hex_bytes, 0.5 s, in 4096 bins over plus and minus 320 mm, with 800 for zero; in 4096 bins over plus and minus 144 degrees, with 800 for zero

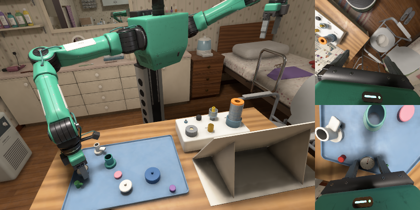R -343 550 421, 0 100 0, 62 1 -78, 57. L 506 165 823, 0 100 0, 78 0 62, 110. Base. Camera 579, -4 53 85, 100 8 0

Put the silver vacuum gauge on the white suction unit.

8007FD7E4801801800A93800800800800800800000800800800
